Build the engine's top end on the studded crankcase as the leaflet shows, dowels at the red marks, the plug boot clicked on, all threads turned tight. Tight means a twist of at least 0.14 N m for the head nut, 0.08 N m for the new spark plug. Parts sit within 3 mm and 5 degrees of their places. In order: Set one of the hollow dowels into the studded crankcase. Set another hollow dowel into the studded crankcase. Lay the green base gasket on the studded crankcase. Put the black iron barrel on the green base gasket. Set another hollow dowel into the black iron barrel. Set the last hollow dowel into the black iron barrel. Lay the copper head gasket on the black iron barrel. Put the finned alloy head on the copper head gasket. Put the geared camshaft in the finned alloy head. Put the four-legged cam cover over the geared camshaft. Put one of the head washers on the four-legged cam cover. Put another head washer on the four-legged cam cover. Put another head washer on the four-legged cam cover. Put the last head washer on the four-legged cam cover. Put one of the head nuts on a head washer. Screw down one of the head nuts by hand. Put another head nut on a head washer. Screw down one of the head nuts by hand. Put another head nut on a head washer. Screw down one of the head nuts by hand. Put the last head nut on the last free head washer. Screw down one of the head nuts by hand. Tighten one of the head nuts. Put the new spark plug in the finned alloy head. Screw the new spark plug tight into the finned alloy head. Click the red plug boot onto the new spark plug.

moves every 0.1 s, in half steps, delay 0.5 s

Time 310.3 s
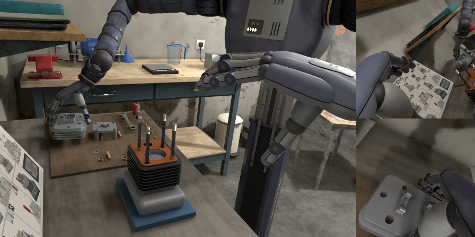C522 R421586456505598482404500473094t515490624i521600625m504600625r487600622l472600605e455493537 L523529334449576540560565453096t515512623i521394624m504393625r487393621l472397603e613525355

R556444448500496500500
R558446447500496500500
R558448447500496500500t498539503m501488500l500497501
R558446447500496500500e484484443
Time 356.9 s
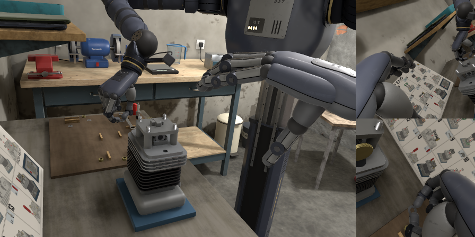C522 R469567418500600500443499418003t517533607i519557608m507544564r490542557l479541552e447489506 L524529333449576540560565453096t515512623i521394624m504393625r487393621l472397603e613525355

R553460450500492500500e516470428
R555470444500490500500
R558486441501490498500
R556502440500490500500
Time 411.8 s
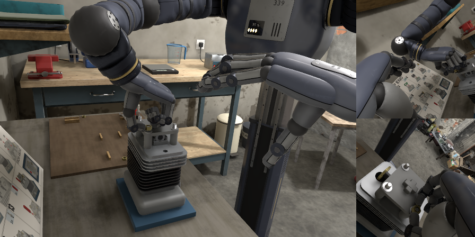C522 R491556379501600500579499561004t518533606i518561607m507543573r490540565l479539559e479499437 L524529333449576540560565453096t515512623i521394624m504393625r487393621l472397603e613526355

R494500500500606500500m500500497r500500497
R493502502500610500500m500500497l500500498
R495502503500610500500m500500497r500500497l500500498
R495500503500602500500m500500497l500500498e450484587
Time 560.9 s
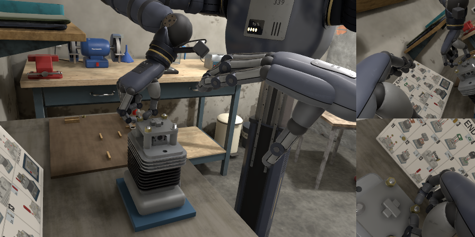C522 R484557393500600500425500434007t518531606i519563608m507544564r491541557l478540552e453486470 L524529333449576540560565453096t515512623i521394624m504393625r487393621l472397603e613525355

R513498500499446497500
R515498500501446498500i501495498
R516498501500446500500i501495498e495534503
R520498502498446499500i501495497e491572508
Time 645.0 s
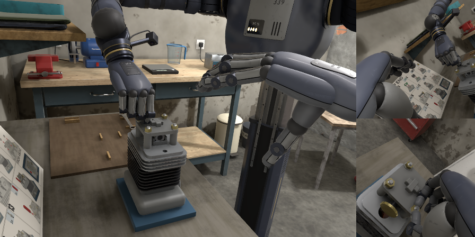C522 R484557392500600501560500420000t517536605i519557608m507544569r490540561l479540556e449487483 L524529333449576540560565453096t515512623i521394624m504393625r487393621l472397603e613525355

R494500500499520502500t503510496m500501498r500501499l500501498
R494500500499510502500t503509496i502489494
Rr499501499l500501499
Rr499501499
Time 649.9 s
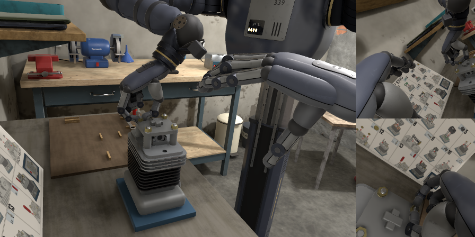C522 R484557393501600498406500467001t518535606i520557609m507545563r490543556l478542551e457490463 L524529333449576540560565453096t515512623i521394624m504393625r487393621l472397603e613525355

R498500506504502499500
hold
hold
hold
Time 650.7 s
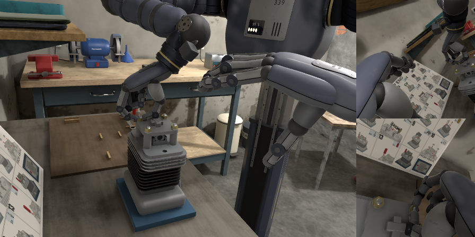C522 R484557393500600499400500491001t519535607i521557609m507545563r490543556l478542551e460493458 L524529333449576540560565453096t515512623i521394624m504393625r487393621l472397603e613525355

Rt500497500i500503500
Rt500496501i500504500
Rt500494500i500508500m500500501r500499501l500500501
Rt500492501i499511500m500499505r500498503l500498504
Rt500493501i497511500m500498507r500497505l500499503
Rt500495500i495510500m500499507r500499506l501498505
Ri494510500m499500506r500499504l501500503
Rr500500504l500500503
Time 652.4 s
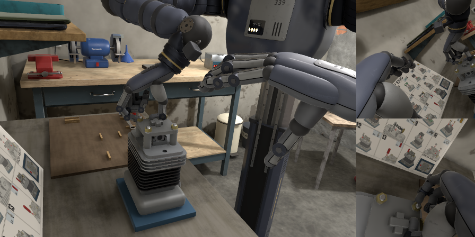C522 R486557393501600497401501490013t516525606i520563606m506543574r490540565l478540558e459493458 L524529333449576540560565453096t515512623i521394624m504393625r487393621l472397603e613525355

Ri490512502
hold
Ri489512502
Ri489513502
Rt504500500
R485496508511504504500t503502500i494508502e505490491
R485496508511492504500t502502500i499500501r500500499e501482496
R485496508511476504500t501505498i500496499m500500497r500500497l501501498
R486496506511452504500t501501500i499502501m500500501r500500499l501500500
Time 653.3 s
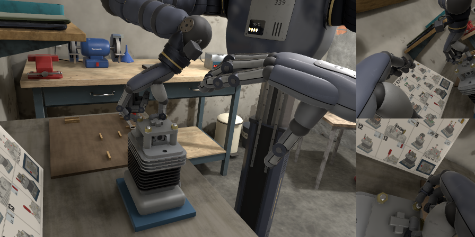C522 R486557393501600495401501488012t516526606i518564607m506543574r490540566l478539560e459493459 L524529333449576540560565453096t515512623i521394624m504393625r487393621l472397603e613525355

R491496503511430504500i498505501m500500501r500500501
R493496502510414503500t500499501i498507502l500500501e471470558
R498498499508406502500i499504501
R501498496504408501500i499500500
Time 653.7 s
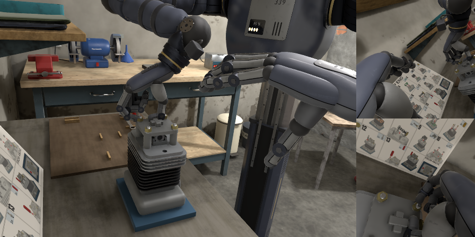C522 R485557393501600495402500482010t518528606i519562607m506543574r490540566l478539560e459492459 L524529333449576540560565453096t515512623i521394624m504393625r487393621l472397603e613525355

R502500494502416501500i500499499e483482555 L503500499
R501500496500436500500
R499498497500458500500t500504500i501495500 L500500500
R500498500500478500500i500499500
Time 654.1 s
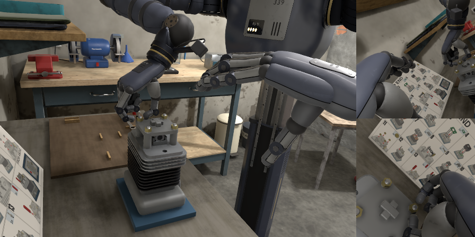C522 R483557394500600499425499434011t518529606i517566608m506543574r490540566l479539560e453488470 L523529334449576540560565453096t515512623i521394624m504393625r487393621l472397603e613525355

Rt500504500i500501500
hold
hold
Rt500501500
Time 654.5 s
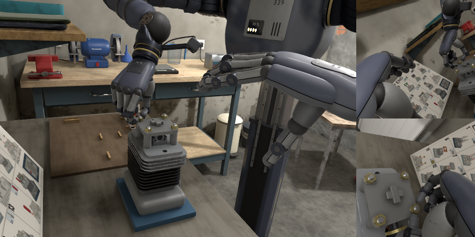C522 R484557393500600500470500405010t518529606i517566608m506543574r490540566l479539560e450484481 L524529333449576540560565453096t515512623i521394624m504393625r487393621l472397603e613525355

Rt500502500
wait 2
Rt500499499i500497499
Rt501506496i502491496m500500498r500500498l500500498
Rt502513492i503485493m500500497r500500497
Rt502517490i503484491m500500497r500500497l501500497
Rm500500497r500500497
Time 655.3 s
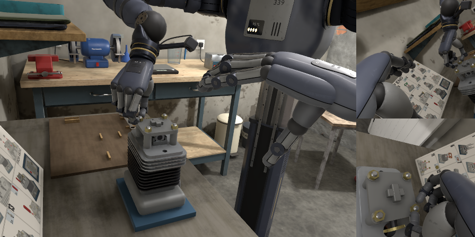C522 R484557393500600500476500403005t518535607i518566608m506543574r490540566l479539560e449484483 L524529333449576540560565453096t515512623i521394624m504393625r487393621l472397603e613525355

Rt502518490i502484492m500500497r500500497l501501498
R501500498500506500500t501518489i501484491m500500497r500500497l500500498 L500500500
R498502499500516500500m500500497r500500497l500500498
R496502501500530500500i503483490m500500497l500500498
R495502503500540500500m500500497r500501497l500501498e505508478
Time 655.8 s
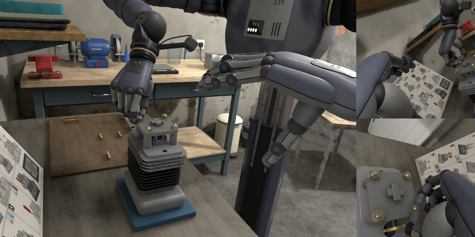C522 R483557393500600500476500403001t518536605i520561606m506543571r490540564l479539557e449484483 L524529334449576540560565453096t515512623i521394624m504393625r487393621l472397603e613525355

R495502503500544500500
R495504503500544500500m500501498l500501498
R495504503502536501500e508504473 Le501502498
R495504503502524501500t504518487m500501498r500501499l500501499
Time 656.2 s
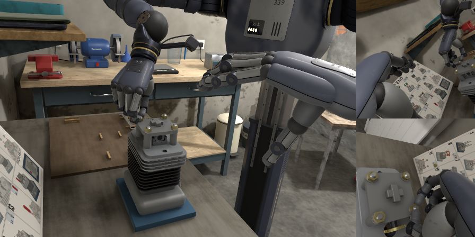C522 R484557393500600500473500404000t518537606i519561607m506543568r490540561l479540555e449484482 L524529334449576540560565453096t515512623i521394624m504393625r487393621l472397603e613525355

hold
R496504501500504500500
Rt504519487r499501499
hold
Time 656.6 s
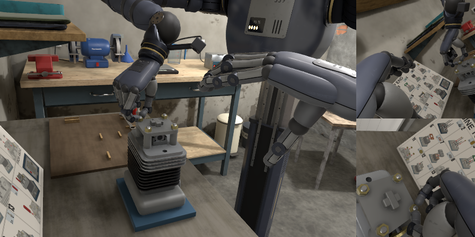C522 R484556393500600499444499417001t516537606i518561607m506544564r490541557l478541552e451486477 L524529334449576540560565453096t515512623i521394624m504393625r487393621l472397603e613524355

Rt503515491i502488493
Rt501505497i501495498r501500500
Rt500499500i500501500
Rt500497500i500502500
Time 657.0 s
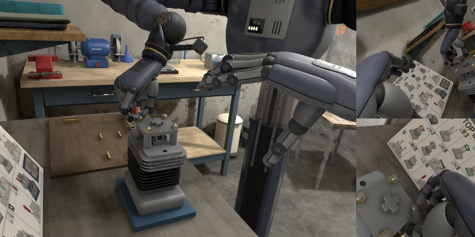C522 R484556393500600500435500424001t516536606i518560607m506545563r490542557l478542551e451486474 L524529334449576540560565453096t515512623i521394624m504393625r487393621l472397603e613525355

Rt500496501i500504500
Rt500495501i499504500
Rt500496501m500499502r499499502l500499501
Rt500497500i499502501m500499506r499499504l501498503
Rt501498499i500501501m500498507l500499503
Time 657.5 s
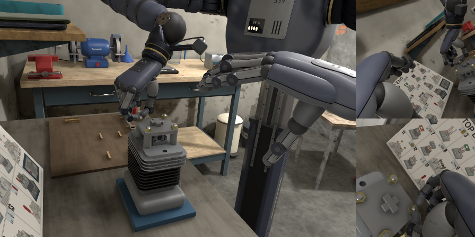C522 R483557393500600499435499424002t517536606i518560607m506545563r490542556l478542551e451486474 L524529334449576540560565453096t515512623i521394624m504393625r487393621l472397603e613525355

Rm500499507r500499506l501499505
Rm500500506
Rm500501504r500499505l501499504
Rr500500502l500500502
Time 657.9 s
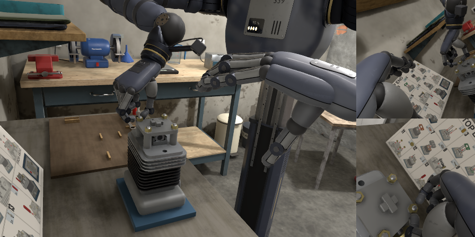C522 R483557393500600500435500424009t516531607i518564607m506544563r491542557l478541551e451486475 L523529334449576540560565453096t515512623i521394624m504393625r487393621l472397603e613525355

R502496501r500500502l500500502
R502482501500496500500
R502470501500490500500
R501470503500476500500
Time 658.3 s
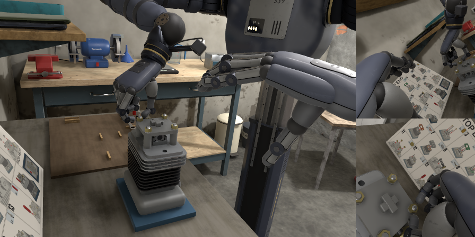C522 R483557393500600500435500424010t517529606i518565608m506542571r490540562l479540556e451486474 L523529334449576540560565453096t515512623i521394624m504393625r487393621l472397603e613525355

R506476502500460500500
R508478502500448500500e490476539
R510480503501442498500
R511484504501438498500
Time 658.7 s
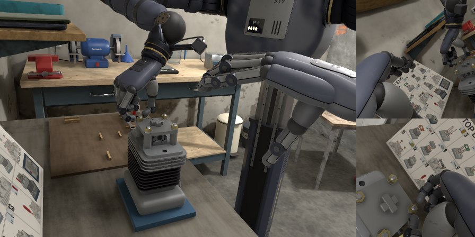C522 R483555393500600500436500423011t517529606i518565608m506543574r490540566l479539559e451486475 L524529334449576540560565453096t515512623i521394624m504393625r487393621l472397603e613525355

R513488504500438500500
R517492507500438500500
R518496508500436500500t500499500e501480509
R518498508500436500500e501486503
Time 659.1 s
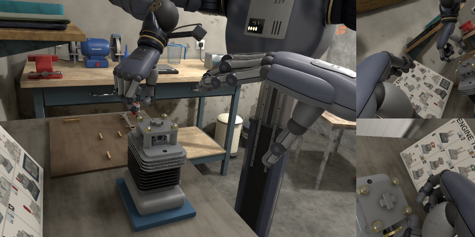C522 R484550394499600500459500409011t517529606i518565608m506543574r490540566l479539560e450481481 L524529334449576540560565453096t515512623i521394624m504393625r487393621l472397603e613525355

R519500506501438498500
R519502506501438498500
R519502506498436499500
R518504508498436499500
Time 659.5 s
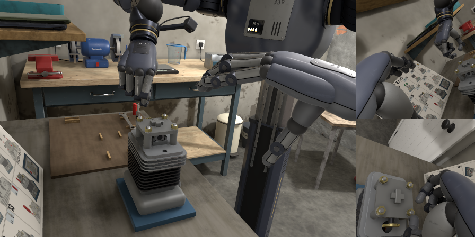C522 R487547394500600500499500400011t517529606i518565608m506543574r490540566l479539560e449478487 L524529334449576540560565453096t515512623i521394624m504393625r487393621l472397603e613525355

R517508507500436500500
R515510505500436500500
R514512502500436500500e511528457
R510516503500438500500e514524454
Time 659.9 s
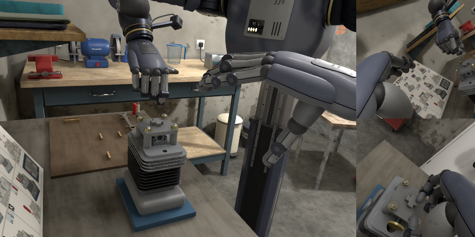C522 R492547396500600501549501413011t517528606i518565608m506543574r490540566l479539560e449478487 L524529334449576540560565453096t515512623i521394624m504393625r487393621l472397603e613525355

R508520502500440500500e517522453
R506520502500446500500e516518455 Le498506499
R506518502500456500500e516516463
R502522501500474500500e511516478
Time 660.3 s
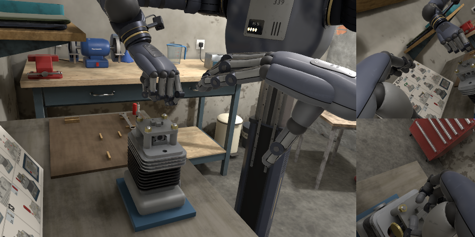C522 R495548397500600500584500446011t517528606i518565608m506543574r490540566l479539560e449487482 L523529334449576540560565453096t515512623i521394624m504393625r487393621l472397603e613525355

R502526501500488500500e507510485
R501520504e502506492
R498504499e501502498
hold
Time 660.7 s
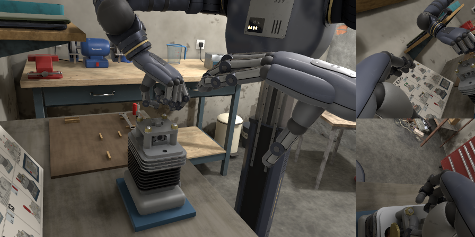C522 R497552398500600500599500487011t517528606i518565608m506543574r490540566l479539560e453491472 L524529334449576540560565453096t515512623i521394624m504393625r487393621l472397603e613525355

hold
hold
R502500501499502502500t500501500
hold
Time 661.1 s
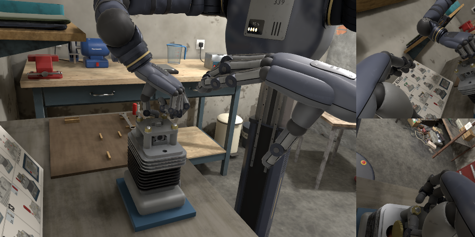C522 R498557398500600500600500500011t517528606i518565608m506543574r490540566l479539560e454494469 L524529334449576540560565453096t515512623i521394624m504393625r487393621l472397603e613525355

Rt500504500i500496500
Rt500505500i500495500
Ri500495500
Ri501495500
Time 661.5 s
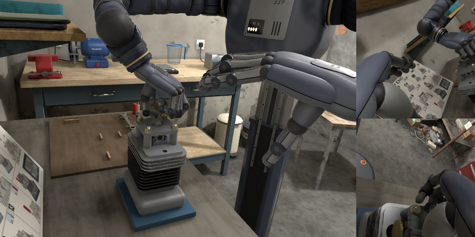C522 R498557398500600500600500500011t517528606i518565608m506543574r490540566l479539560e454494469 L524529334449576540560565453096t515512623i521394624m504393625r487393621l472397603e613525355

Ri501495500
R500500500t500501500i500498500
Ri500500499
Rt501506497i501492496m500500499r500500499l500500499
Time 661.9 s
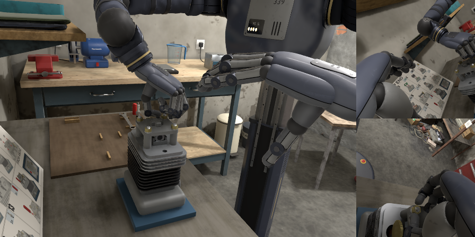C522 R498557398500600500600500499006t517532606i518562608m506543574r490540566l479539560e454494469 L524529334449576540560565453096t515512623i521394624m504393625r487393621l472397603e613525355

Rt502513492i503485491m500500497r500500497l500500497
Rt502518489i504480487l501500497
R498500499500502500500m500500497r500500497
R498500499500508500500t502519489i504480487m500500497r500500497l501501498
R498500499500516500500t502518489m500500497l500500498
R497500497500528500500t502517490i504481488m500500497r500500497l500500498
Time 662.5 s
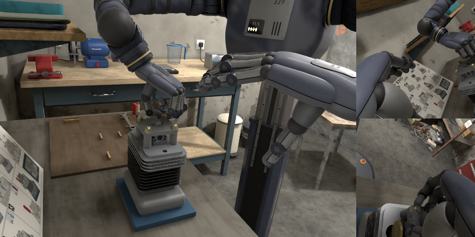C522 R498557398500600500600500499002t518534606i518559608m506543574r490540566l479539559e454494469 L524529334449576540560565453096t515512623i521394624m504393625r487393621l472397603e613525355

R495502496500540500500t502516490i504482488m500500497r500500497l500500498
R495502496500544500500t501515491i504483489m500500497l500501498
R495500496500544500500t500514492i503484490m500500497r500501497l500501498e489488530
R495500496500534500500i503485490m500501498l500501498
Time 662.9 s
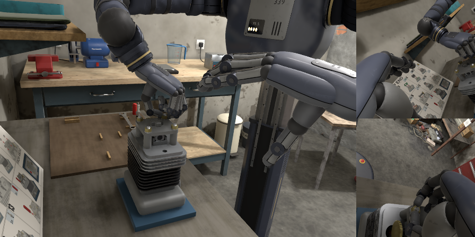C522 R498557398500600500600500498001t518535606i519558608m506543570r490540563l479539557e454494469 L524529334449576540560565453096t515512623i521394624m504393625r487393621l472397603e613525355

R495500496501522498500t500513492m500501498
R496500499501512498500i502486491r500501499l500501499
Rt500512493m500501499
hold
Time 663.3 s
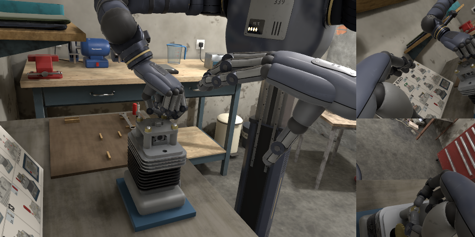C522 R498557398499600500596501471001t519535606i518558609m506544566r490540559l479540553e452493475 L524529334449576540560565453096t515512623i521394624m504393625r487393621l472397603e613525355

R495500496r499502499
hold
R495500496497508501500
R495500496497518501500
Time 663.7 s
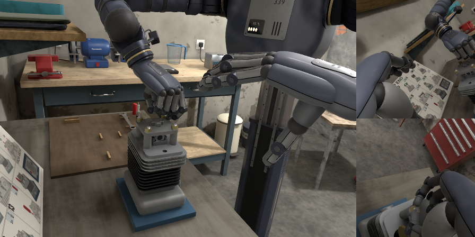C522 R498557398500600501589500454002t518535606i519558609m506545563r490541557l478541551e450491478 L524529334449576540560565453096t515512623i521394624m504393625r487393621l472397603e613525355

R492500498500530500500e495484515
R492500498500538500500e495476515
R492500498500544500500e493472517
R492500500500544500500e495474517
R492500500500534500500e499476510
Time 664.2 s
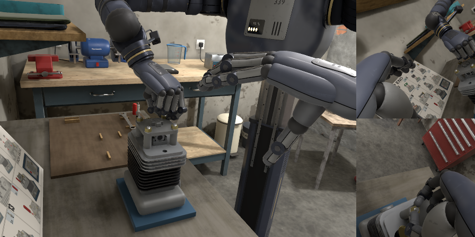C522 R498557398500600501588500453002t519534606i518558608m506545563r490543556l478542551e450491479 L524529334449576540560565453096t515512623i521394624m504393625r487393621l472397603e613525355

R492502500500522500500e499480504
R492500500500512500500
hold
hold
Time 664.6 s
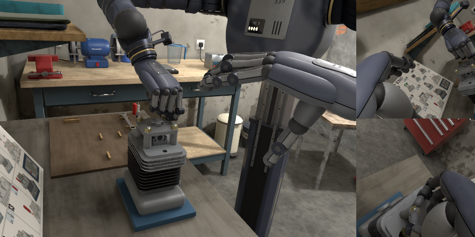C522 R497557398500600500572501431002t519534606i518558608m506545563r490543556l478542551e449487482 L524529334449576540560565453096t515512623i521394624m504393625r487393621l472397603e613525355

hold
R494502500500508500500
R494502500500518500500
R493502502500530500500
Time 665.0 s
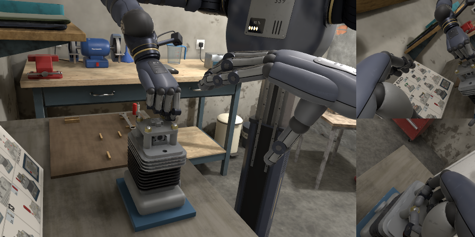C522 R497557398500600501558501419002t519534606i518558608m506545563r490543556l478542551e449483484 L524528333449576540560565453096t515512623i521394624m504393625r487393621l472397603e613524355

R493502502500540500500
R493502502500544500500t498512493
R492502504500542500500
R492502504500534500500
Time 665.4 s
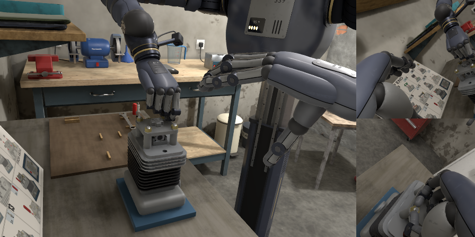C522 R497557398500600501556501417002t519534606i518558608m506545563r490543556l478542551e449482484 L524529334449576540560565453096t515512623i521394624m504393625r487393621l472397603e613525355

R491502501499524502500
R491502501499514502500
hold
hold
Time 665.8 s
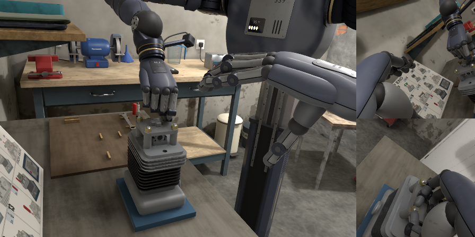C522 R497557398500600500537500407002t519534606i518558608m506545563r490543556l478542551e449481485 L524529333449576540560565453096t515512623i521394624m504393625r487393621l472397603e613525355

Rt499509495i502489494
Rt500503498i501496498
Rt500499500i500501500
Rt500498500i500502500
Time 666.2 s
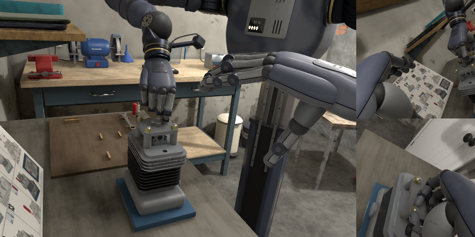C522 R497557398500600500515500401002t518534606i518558608m506545563r490543556l478542551e449484485 L524529333449576540560565453096t515512623i521394624m504393625r487393621l472397603e613525355

Rt500496502i499504500
Rt500495501i499505500
R494500500i499508500m500499505r500498504l501498502
Rt500498499i499508500m500498507r500499503l500499503
Ri498507500m500498507r500498507l501498506
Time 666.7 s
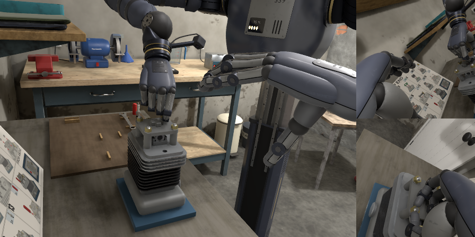C522 R497557398500600500515500401003t518534606i518558608m506545563r490543556l478542551e449484485 L524529333449576540560565453096t515512623i521394624m504393625r487393621l472397603e613525355

Ri498506501m500500506r500500504
Rm500500505r500500504l500500503
Rt499500500r500500502l500500502
Rr500500502l500500502
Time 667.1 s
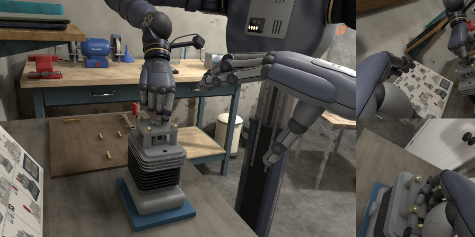C522 R497557398499600500515500401009t518529607i518562608m506545564r490542557l478541552e449484485 L524529334449576540560565453096t515512623i521394624m504393625r487393621l472397603e613525355

hold
Ri499502501r500500501
Rr500499501
hold
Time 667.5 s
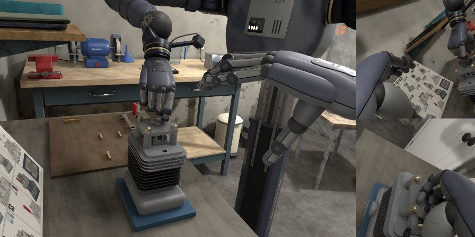C522 R497556398499600499515499401012t518528606i518566607m506543572r490541563l479539557e448484486 L524529334449576540560565453096t515512623i521394624m504393625r487393621l472397603e613524355

Ri499501502
hold
hold
Ri499501501
hold
Ri499500500
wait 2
R494506500503484499500
R496506501504466499500i499499500e502470494
R498506499504454501500i500499500e505456485
R499502497502448501500
R501500498500448500500e502508492
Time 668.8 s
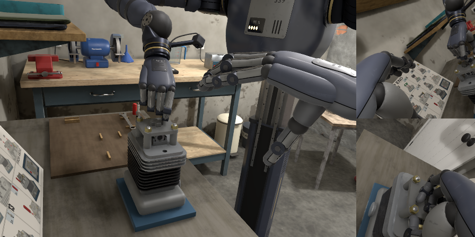C522 R497556398500600499515499401011t517528606i517566608m506543574r490540566l478539559e448484486 L524529334449576540560565453096t515512623i521394624m504393625r487393621l472397603e613525355

R503500499500442500500e495560503
R502500501501432498500e497586501
R500500500501426498500e507582483
R503502499499436497500
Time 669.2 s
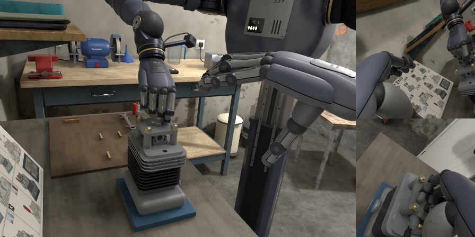C522 R496557398500600501531501405011t517528606i517566608m506543574r490540566l478539559e449479484 L523529334449576540560565453096t515512623i521394624m504393625r487393621l472397603e613525355

R505500497498450499500t500502500i500497500
R504500499500470500500t501505500i501495500
Ri501495500
Rt500503500i501495500
